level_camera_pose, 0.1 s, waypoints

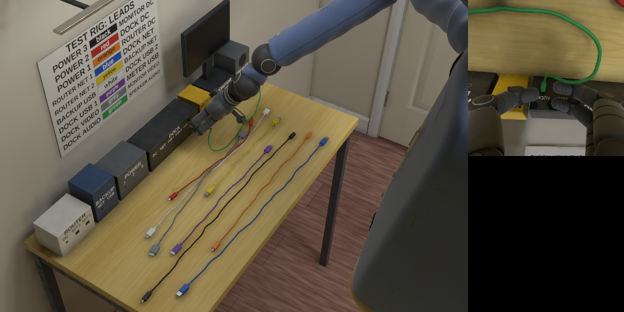R -100 1311 1520, -54 79 29, -50 -2 -87, 22, tips 0 -23 159, 15 21 160, -15 21 160. Base. Camera 1370, 0 69 72, 100 0 0
R475828630446579529450498413022t500500500i500500500m500500500 B500500500

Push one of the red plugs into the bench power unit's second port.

R475825625446582520463498407025t500499500i500502500m500502500
